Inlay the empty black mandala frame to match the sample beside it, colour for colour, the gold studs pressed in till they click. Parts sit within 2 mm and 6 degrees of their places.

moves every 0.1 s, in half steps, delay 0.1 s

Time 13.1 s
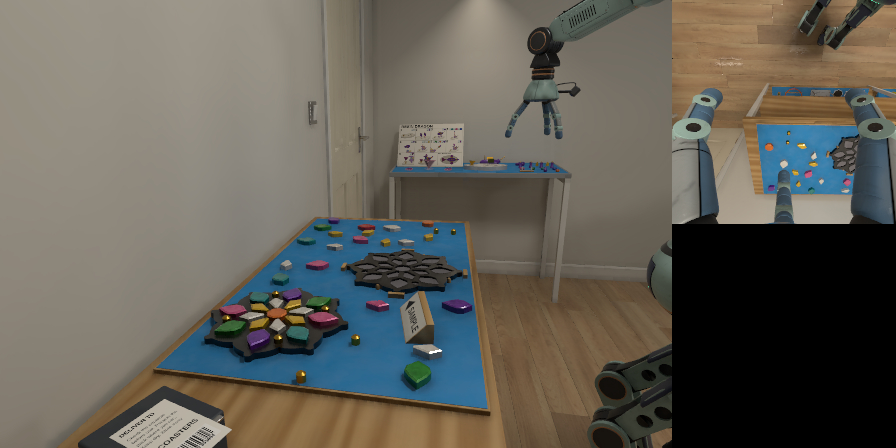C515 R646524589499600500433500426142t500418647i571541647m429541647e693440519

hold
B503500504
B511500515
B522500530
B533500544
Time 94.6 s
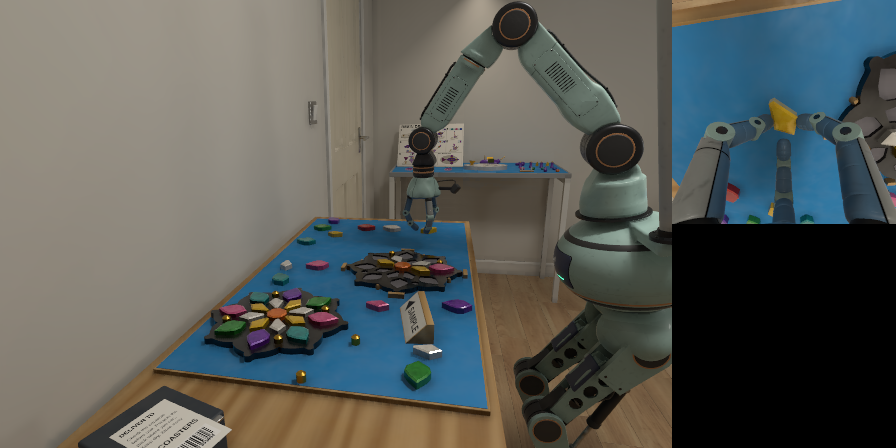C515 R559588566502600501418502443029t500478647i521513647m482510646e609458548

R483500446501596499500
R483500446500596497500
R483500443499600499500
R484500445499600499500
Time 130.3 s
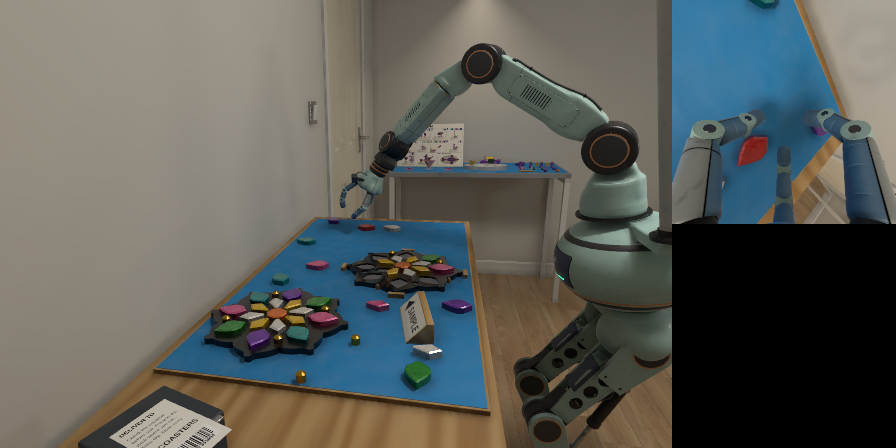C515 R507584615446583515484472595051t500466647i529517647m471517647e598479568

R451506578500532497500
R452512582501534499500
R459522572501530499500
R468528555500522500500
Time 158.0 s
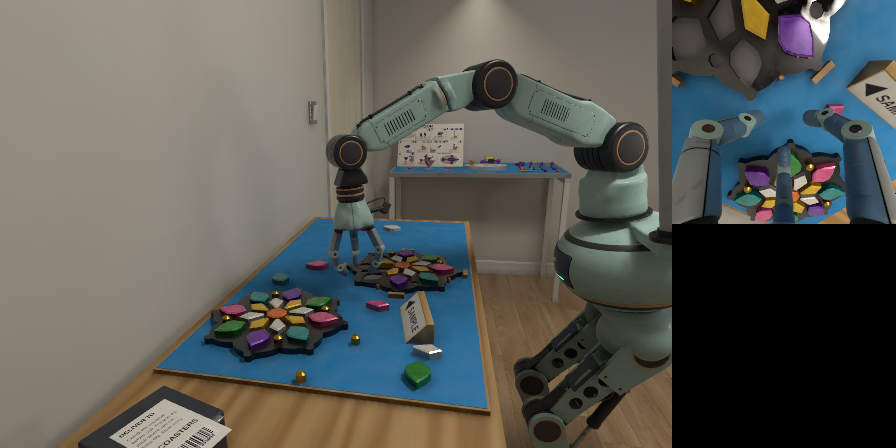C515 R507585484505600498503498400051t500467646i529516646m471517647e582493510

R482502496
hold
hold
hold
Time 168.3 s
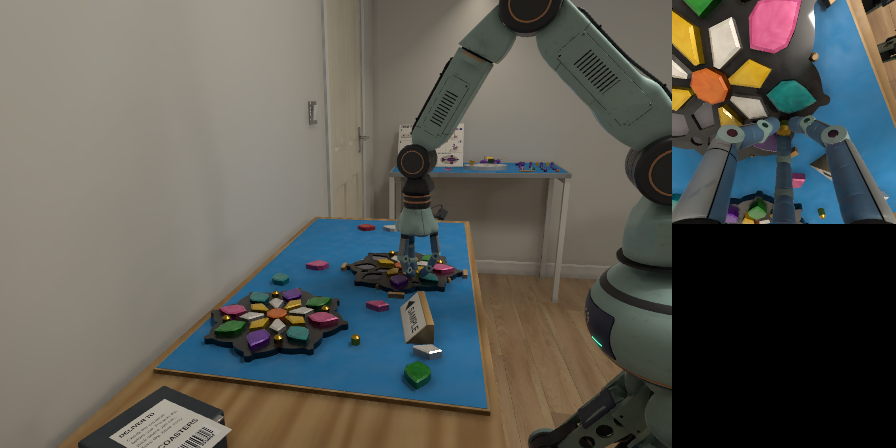C515 R542592493500600500517500401013t500486647i512507647m488507647e588459472

R499514499
hold
hold
R500500500
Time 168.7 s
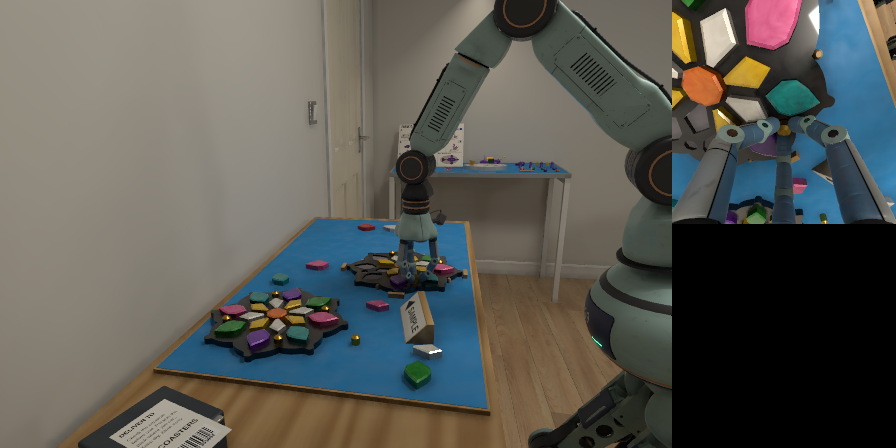C515 R542595493500600500517500401013t500486647i512507647m488507647e586461473

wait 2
R499500499
R499502499
R500504500
R500506500
Rt500503498i496498498
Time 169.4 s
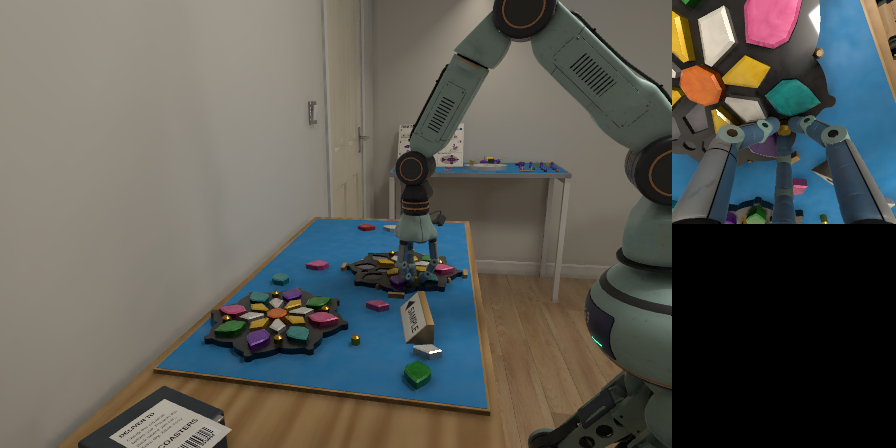C515 R541596493500600500517500401013t500486647i512507647m488507647e586461473

hold
hold
hold
hold
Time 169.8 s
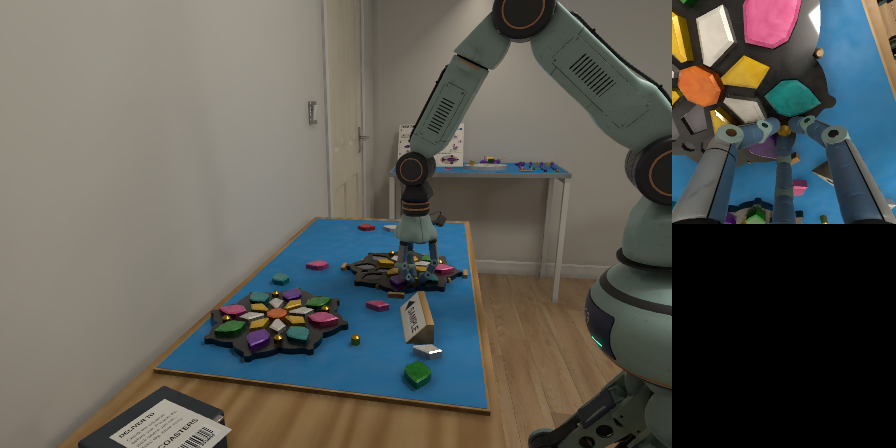C515 R541596493500600500517500401012t500486646i512507647m488507646e586462473

Rt500501500i498499499m501499500
Rt500500501i499500500m501500500
Rt500498500i502501500m498501500
hold
hold
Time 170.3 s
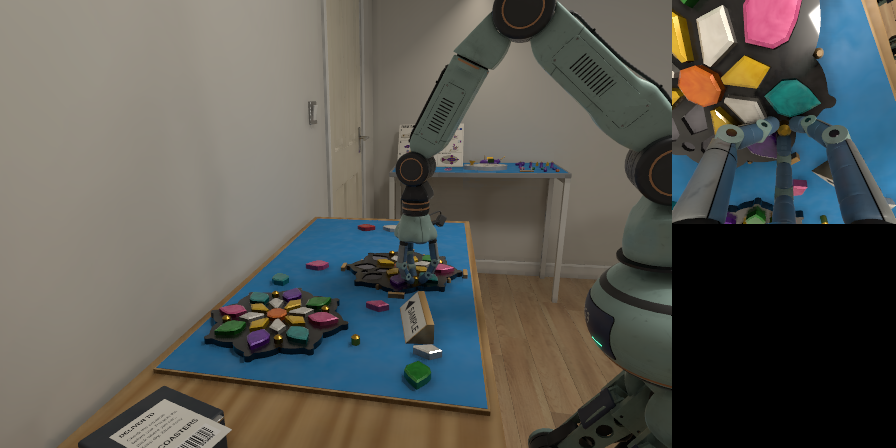C515 R541596493500600500517500401016t500484647i514508648m487508646e586462473

hold
R500498500i501501500
R500494500
R500486500i500500499
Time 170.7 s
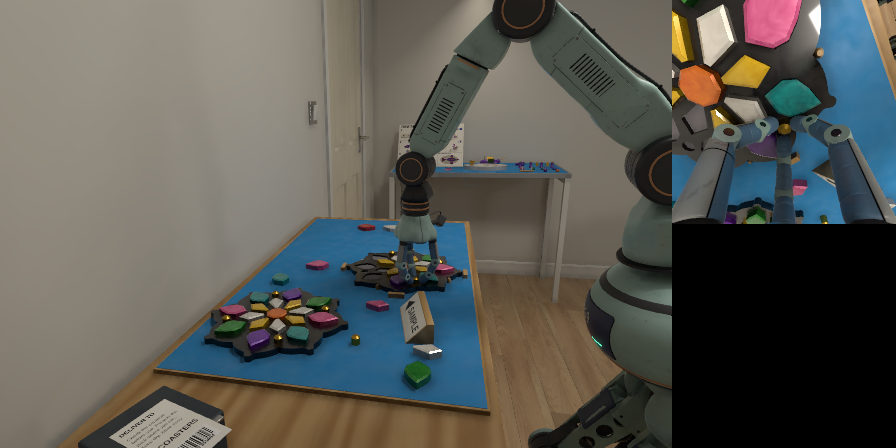C515 R541595493500600500517500401017t500484647i515509647m486508646e586461473

R500478500
R501478501
R500482500
R500488500
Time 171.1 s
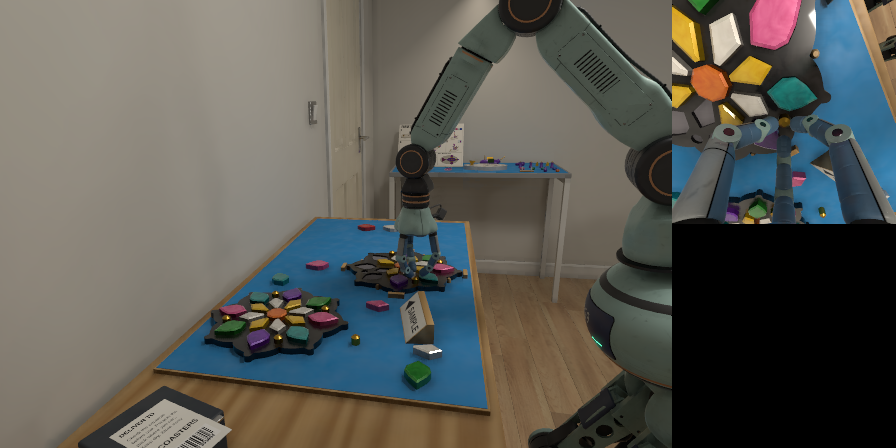C515 R541591493500600500517500401017t500484647i514508646m486508646e588459472

hold
hold
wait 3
R500502500t500505500i496498500m504498500
R500504500500500503500
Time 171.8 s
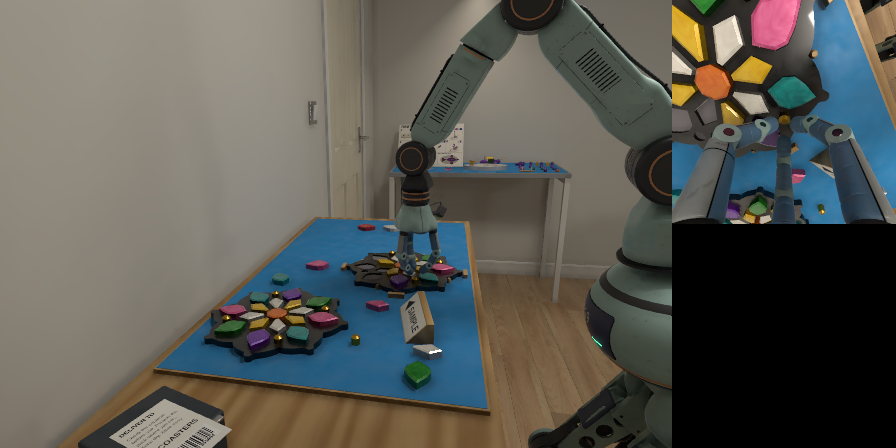C515 R541590493500600500517500401017t500484647i514508646m486508646e589459471

R500506500t500505500i496497500m504498500
R501508499t500505500i496497500m504497500
R500510500t500505500i496497500m504497500
R500512500t500505500i496498500m504497500
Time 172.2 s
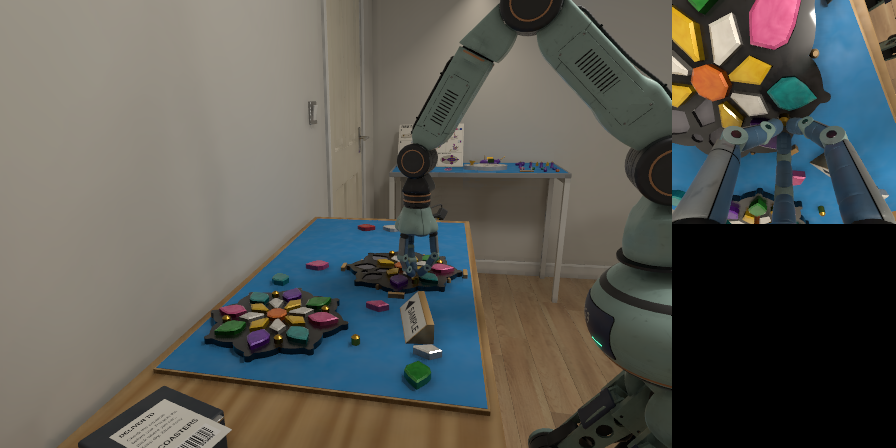C515 R541592493499600500517500401003t500492647i509505647m491505647e588459472

R500512500t500504500i495498500m505498500
R500512500t500501499i498499499m502499499
R500514500t500505498i494497497m506497497
R500518500t500507497i492495495m509495495
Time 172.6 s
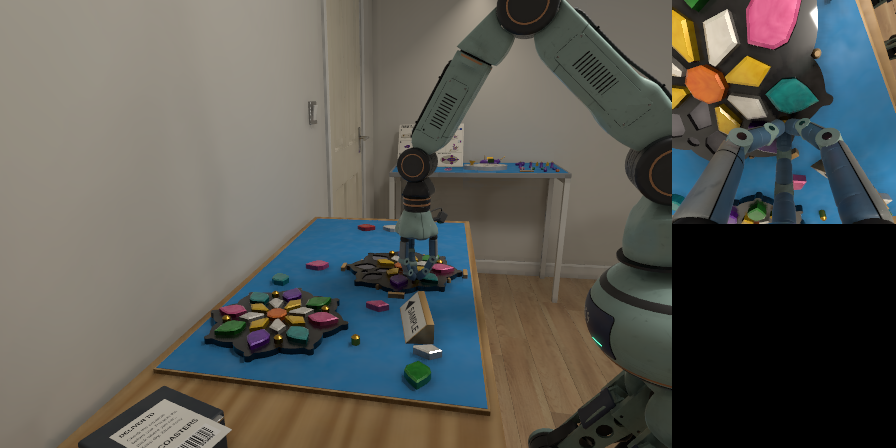C515 R542594493499600500517500401001t500493647i508505647m492505647e587460472

R499520501t500507497
R499522501
hold
R499522499
hold
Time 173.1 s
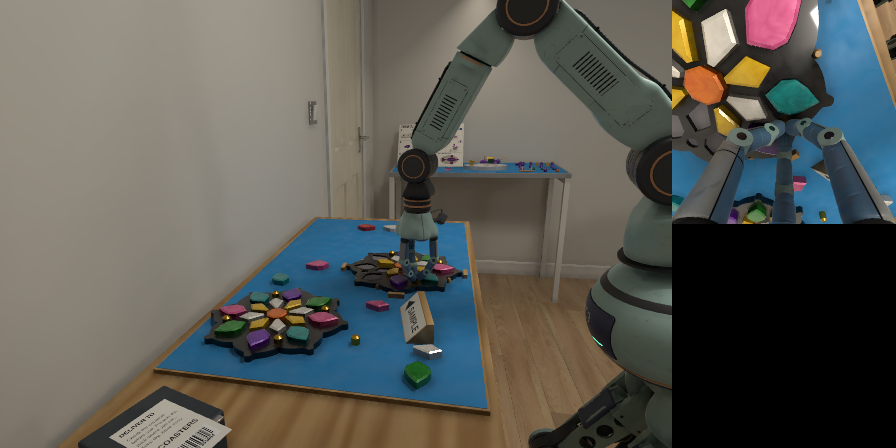C515 R542594493499600500517500401001t500493647i508505646m492505648e587461472

hold
R500510500t500506497m508495495
R500500500t500499498i498498498m503498497
R500492500t500487500i509504500m492505499
R499484499t500484500i516509500m484509499
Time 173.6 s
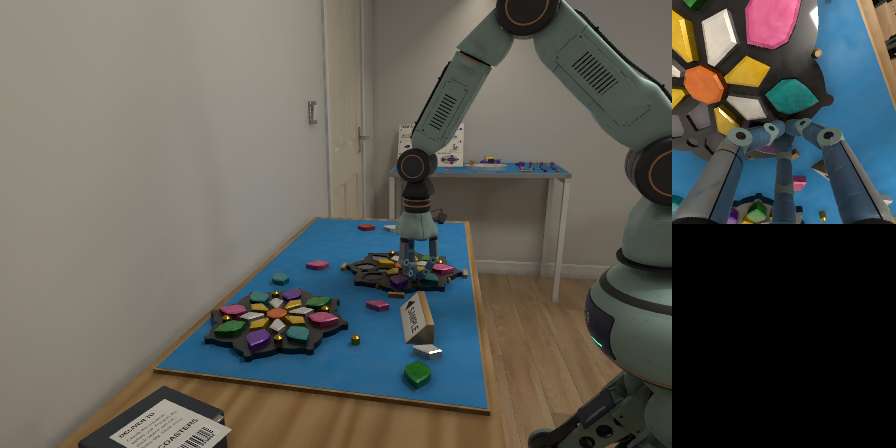C515 R542594493499600500517500401000t500493646i507504646m493504647e587460472

R499464490499498499500t500481501i516510501m483510501
R497448477499492496500t500488500
R493454448496482490500
R490472419496474484500i502501500m498501500
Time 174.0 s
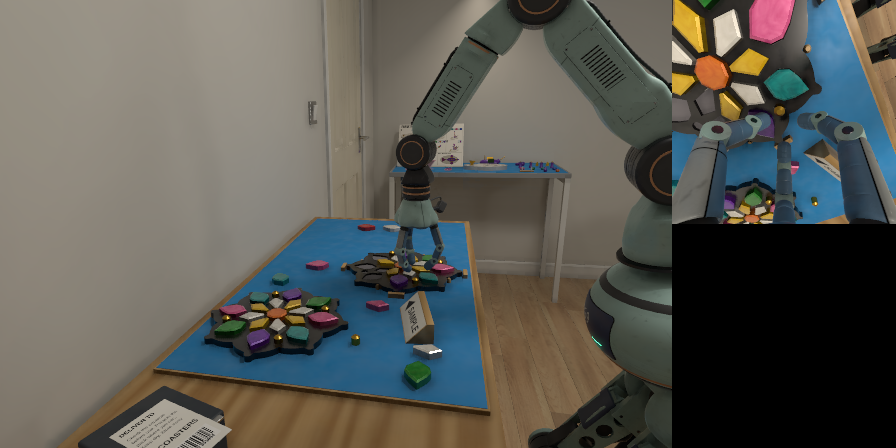C515 R541585489501600499521499402038t500473647i523514647m477514647e591457470

R487488397496468479500
R484496380496462476500
R484500374497458475500
R484502371498458473500
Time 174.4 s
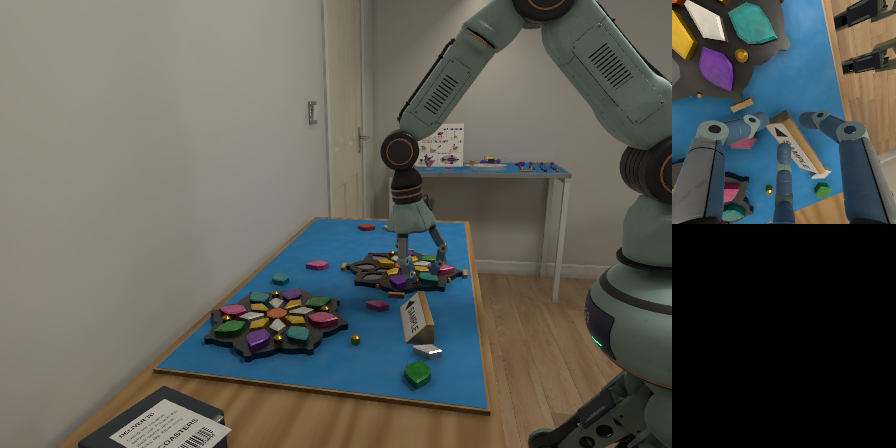C515 R539583465517598499545492411040t500472647i524514647m476514647e588457460

R484502371501460473500
R483504373503460475500
R484512377504462476500
R487522388504466479500
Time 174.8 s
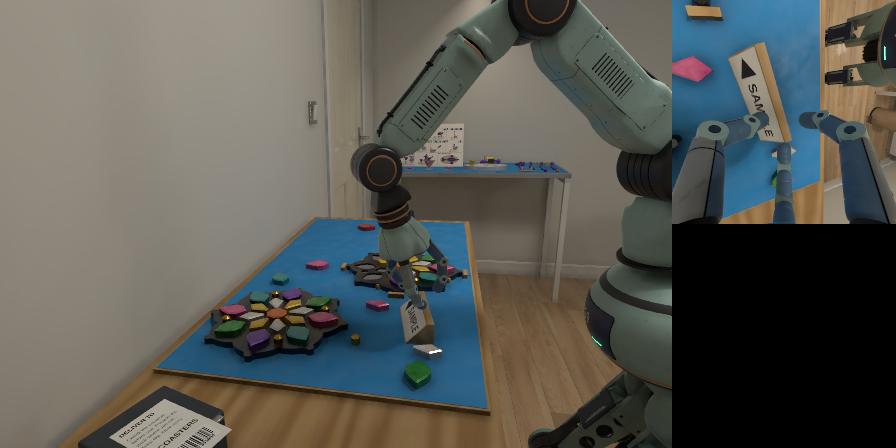C515 R536583437535593510568482428041t500472647i524514647m475514647e578465446

R491532415504474484500
R496536448501484490500
R497526475500492494500
R500516492
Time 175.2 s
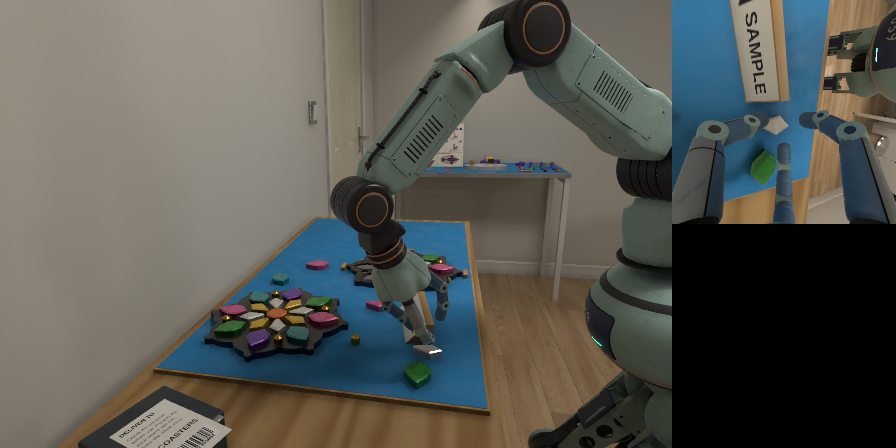C515 R535589421543588520577476440041t500472647i524514647m475514647e570477432

hold
R500502500
hold
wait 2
R506506503500498500500
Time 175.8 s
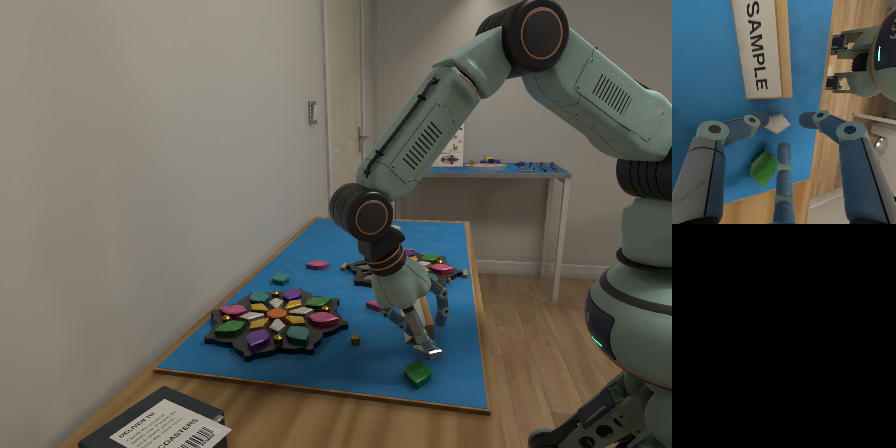C515 R535591421543588520577476441041t500472647i524514647m475514647e569479431

R511512503
R514520503
R513524504500498500500
R508520503
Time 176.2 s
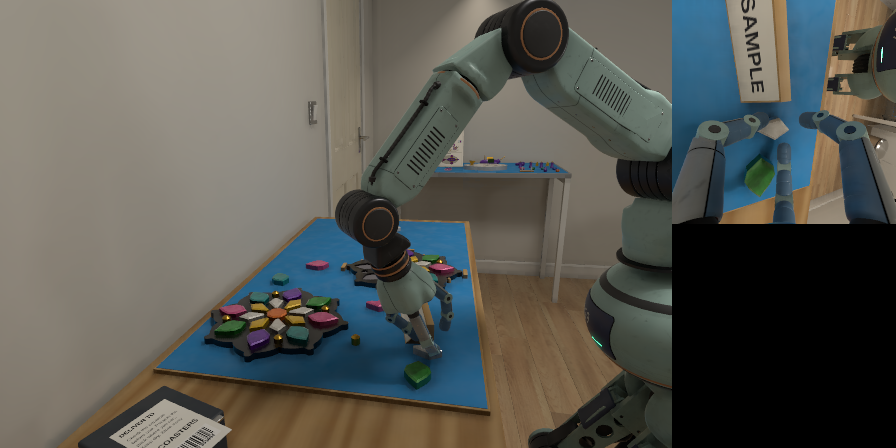C515 R537594421542588521578476442041t500472647i524514647m475514647e569479431

R503514500
R500508500
R500504500
hold
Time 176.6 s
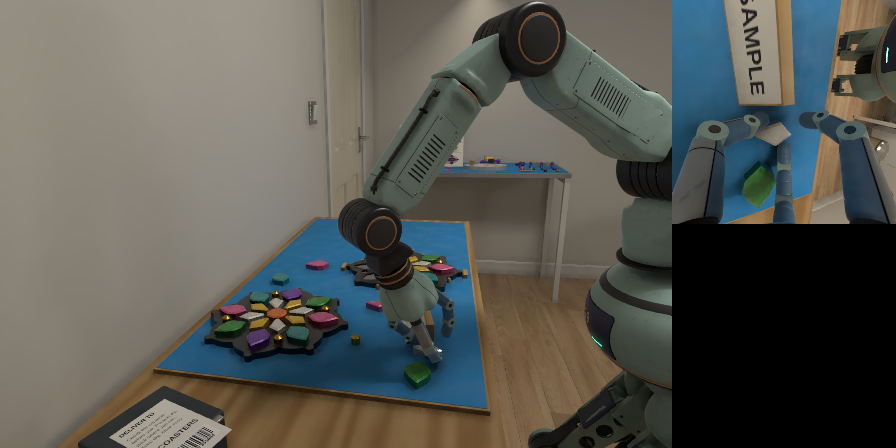C515 R538597422542588521578476442041t500472647i524514647m475514647e568480431

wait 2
Rt500505500i496497500m505497500
hold
Rt500505500
Rt500505500i496498500
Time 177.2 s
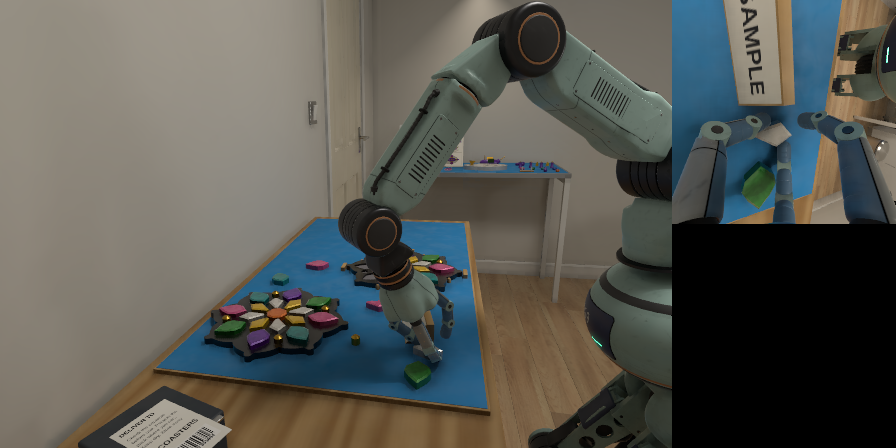C515 R538597421542588521578476442034t500475647i522513647m478513647e568480431

Rt500502499i498499499m503498498
Rt500501499
R500496500
R500488500m501497499
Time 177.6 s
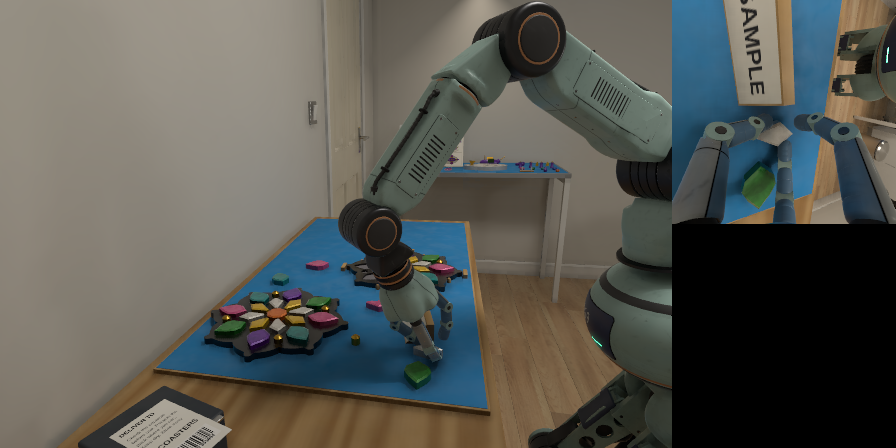C515 R538597421542588521578476442030t500476647i519511646m480513646e568480431

R500470506500504500500
R499448513501510501500
R494438531501526501500
R490442558500546500500
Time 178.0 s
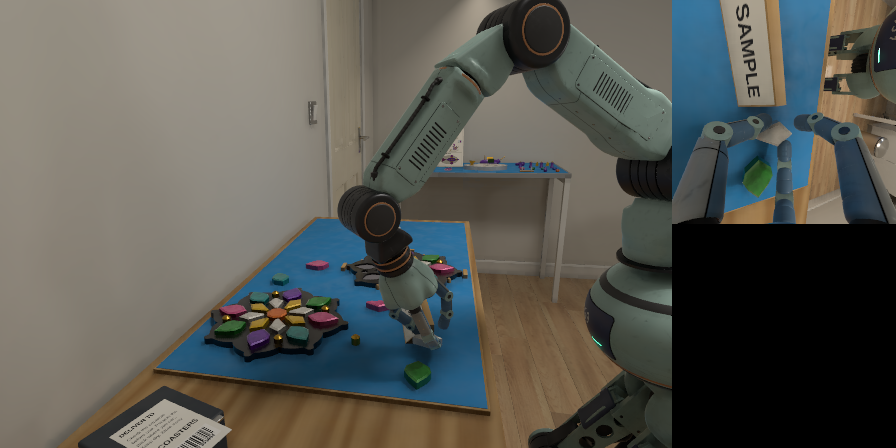C515 R538590423542588520576477439030t500476647i519511646m480512646e571476432

R486458582501564499500
R485480600501578499500
R485496606503584500500
R485500609503588500500
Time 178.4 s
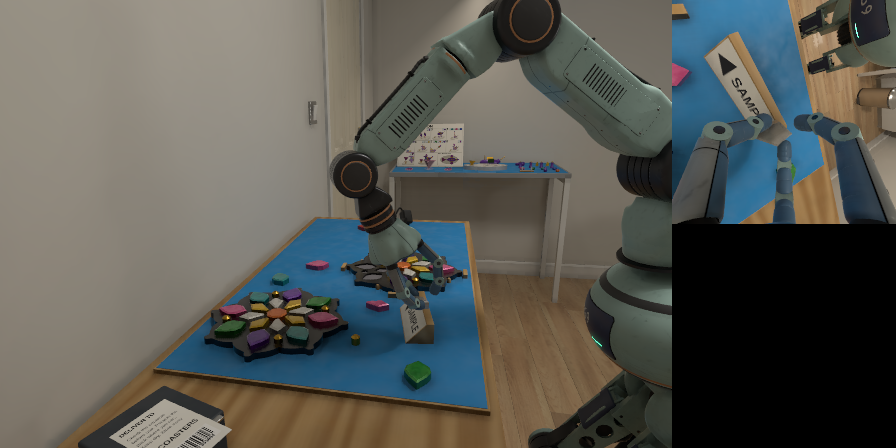C515 R535581439547588499541477412030t500476647i519511646m480512646e573471447

R486500608501588499500
R488500606501584499500
R488502609504586499500
R488502609504588499500
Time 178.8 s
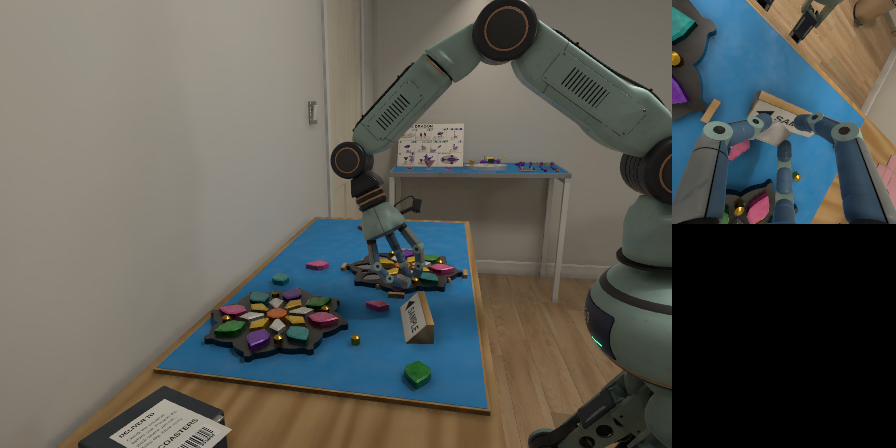C515 R531581462537588471477478405030t500476647i519511646m480512646e574472466

R488500606501588499500
R488500606501586499500
R489502605501584499500
R488502603501586499500
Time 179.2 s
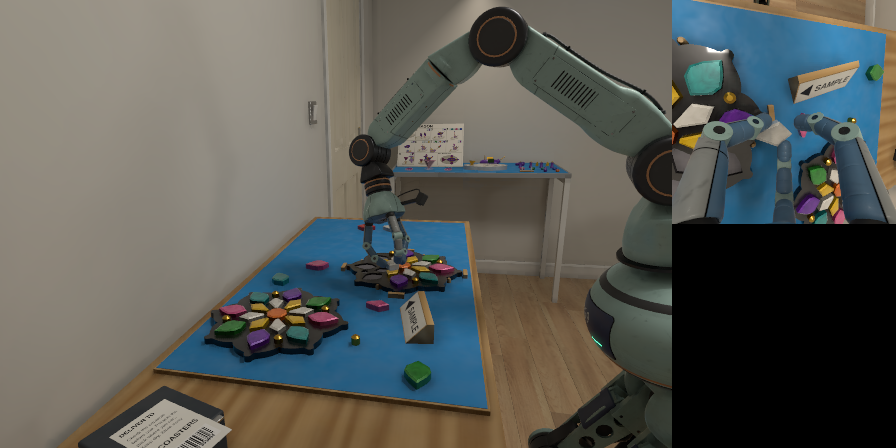C515 R528581485513588455423480440030t500476647i519511646m480512646e579472481

R489508596501582499500
R489520591500576500500
R492534568500556500500
R496544541501536499500
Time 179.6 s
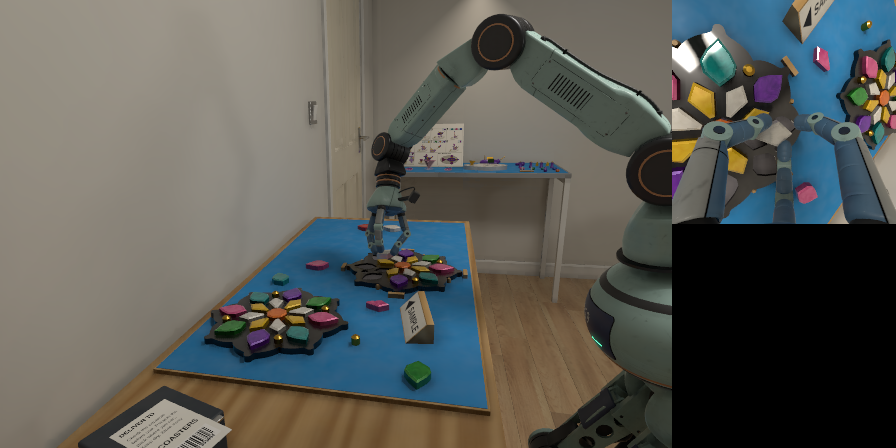C515 R524583507485588455402481497030t500476647i519511646m480512646e584473492

R497538520503518500500
R499524507501508501500
R501512501
hold
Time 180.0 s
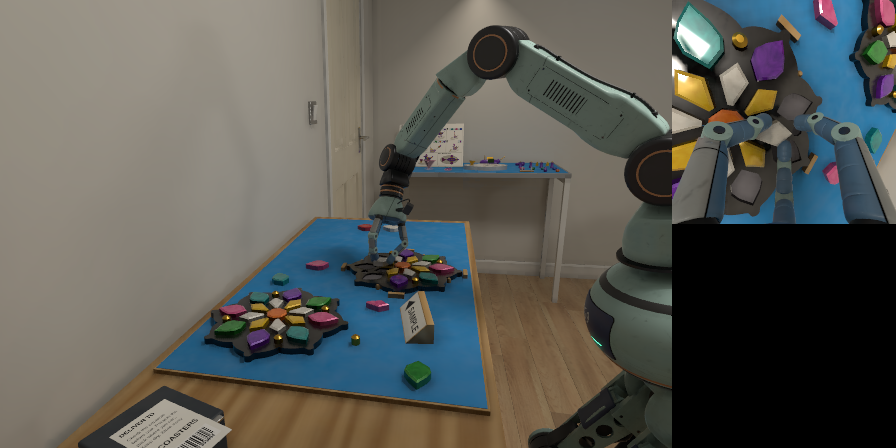C515 R523591513477588458403482515030t500476647i519511646m480512646e584477496

hold
R499500499
hold
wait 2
R500502500500504500500
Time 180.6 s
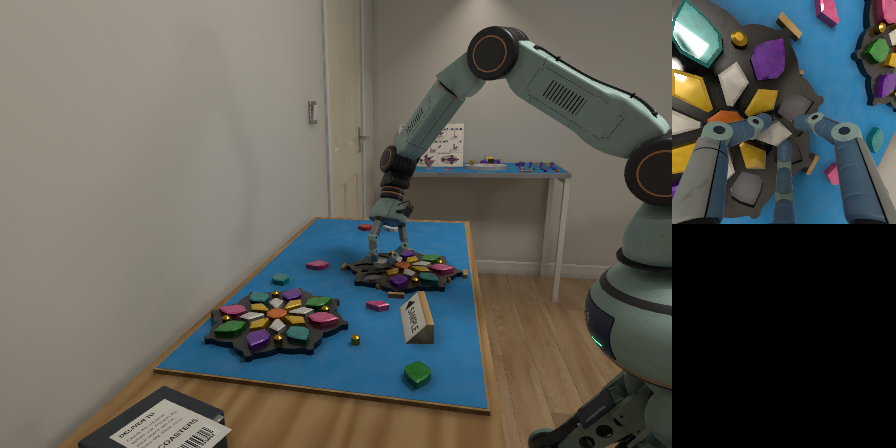C515 R523592513477588459403481515030t500476647i519511646m480512646e584477496

R500506500500508500500
R501508501500510500500
R501506501500512500500
R500504500500508500500
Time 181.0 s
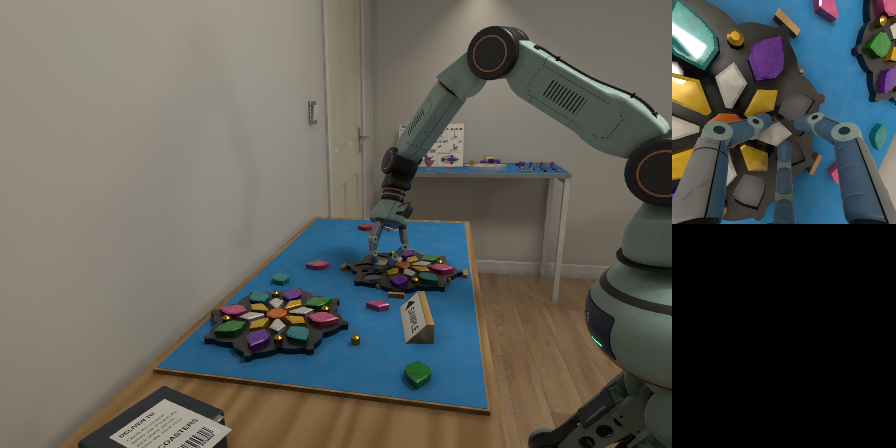C515 R523593514475588460404482520030t500476647i519511646m480512646e584477496

R500504500
hold
hold
hold
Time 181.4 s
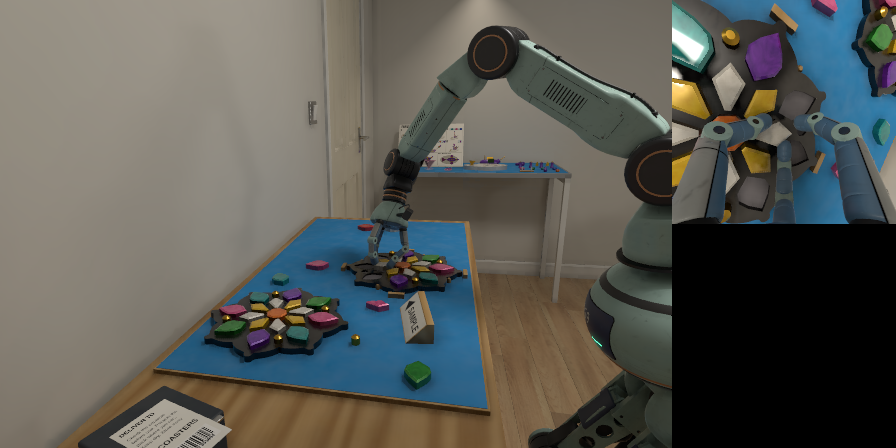C515 R523593514474588461404482523030t500476647i519511646m480512646e584477496

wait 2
R500502500
R500502500500502500500
R500504500
R500504500
hold
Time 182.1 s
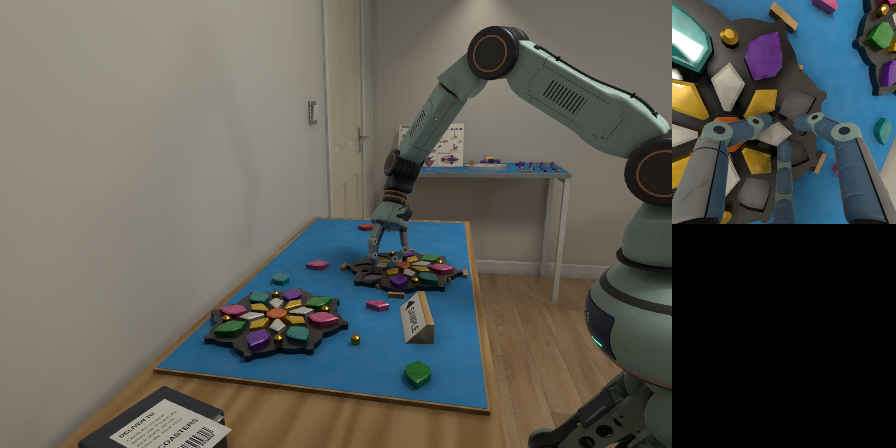C515 R523594514473588461405482524030t500476647i519511646m480512646e584477497

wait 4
Rt500501500m500499500
Rt500501500m501500500
R500498500t500498500i502501500m498501500
R500492500
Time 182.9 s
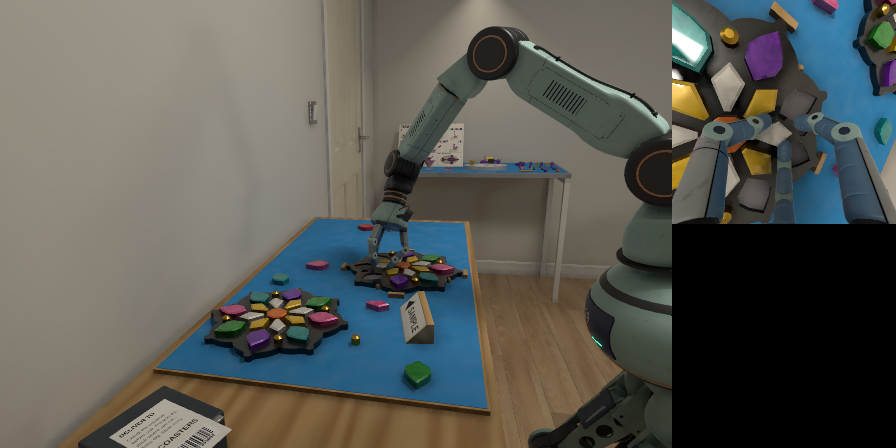C515 R523594514473588461405482524030t500475647i519511646m480512646e584477497

R496480501
R487468504500504500500i502501500
R468468513503510500500i502501501
R445480521503516500500
